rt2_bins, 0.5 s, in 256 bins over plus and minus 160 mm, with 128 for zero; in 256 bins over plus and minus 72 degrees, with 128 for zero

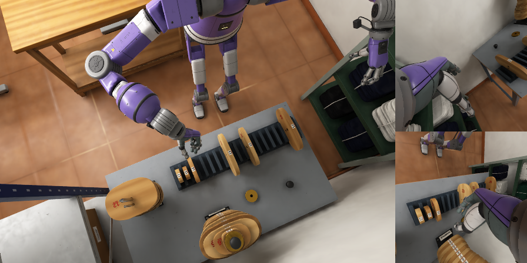R 481 -271 231, 71 -9 -70, -40 77 -50, 26, tips 15 26 124, 24 67 125, 6 68 125, -10 40 66. L 366 428 323, 0 0 -100, -100 0 0, 96, tips 15 12 123, 21 -106 124, 4 -106 125, -13 -107 122. Base. Camera 630 -283 1187, -23 6 -97, 28 96 0

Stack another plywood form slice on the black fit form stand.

0 135 187 117 144 153 109 186 128 128 128 128 128 128 128 128 128 128 128 128 128 128 128 128 128 128 0 128 128 128 128 128 128 128 128 128 128 128 128 128 128 128
